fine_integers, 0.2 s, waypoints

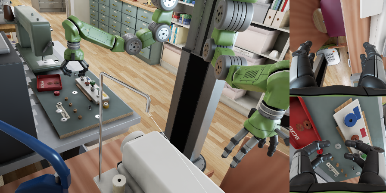R 522 -315 101, 1 0 -100, -87 49 -1, 32, tips 19 -24 131, 18 24 131, -18 24 130, -18 -23 130. L 332 526 181, 0 0 -100, 96 -28 0, 126, tips 18 74 147, 18 -74 147, -18 -74 147, -18 74 147. Base. Camera 904 659 625, -58 -63 -52, -78 61 12
52188,-31526,10112,-15813,27029,-152,3207,1879,-2383,13050,1842,2423,13105,-1842,2368,13010,-1842,-2339,13021,33229,52632,18109,25085,18908,0,12610,1842,7400,14657,1842,-7408,14654,-1842,-7408,14654,-1842,7408,14653,0,0,0

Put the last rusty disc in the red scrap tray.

48190,-28587,9975,-20793,23643,6,3209,1878,-2462,13051,1842,2431,13097,-1842,2373,13001,-1842,-2389,13003,33249,52638,18105,25217,18735,-90,12610,1842,7401,14657,1842,-7409,14653,-1842,-7408,14653,-1842,7408,14653,-48,-3,1
